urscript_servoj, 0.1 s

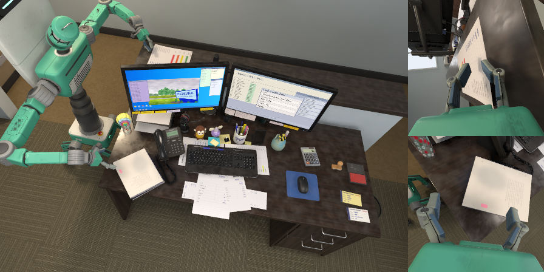R joints 125 94 54 108 114 55 -42, 464 -487 147, 46 50 -73, 74 -67 0, 116. L joints 89 95 99 132 106 32 -79, 449 348 267, 66 -61 -44, -56 -1 -83, 24. Torso joints 224. Base. Camera 1042 -1152 1565, -5 56 -83, 98 20 7
servoj([2.1793, 1.6404, 0.9471, 1.8934, 1.9928, 0.9570, -0.7243]) # right
rq_move(1) # right
servoj([1.5519, 1.6650, 1.7195, 2.2970, 1.8415, 0.5631, -1.3803]) # left
rq_move(202) # left
set_torso([0.224])
set_base([0.000, 0.000, 0.0000])

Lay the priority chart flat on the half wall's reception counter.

servoj([2.1785, 1.6403, 0.9461, 1.8932, 1.9923, 0.9555, -0.7248]) # right
rq_move(0) # right
servoj([1.5830, 1.7761, 1.7400, 2.3607, 1.9430, 0.6023, -1.4453]) # left
set_base([0.000, 0.000, -0.0005])
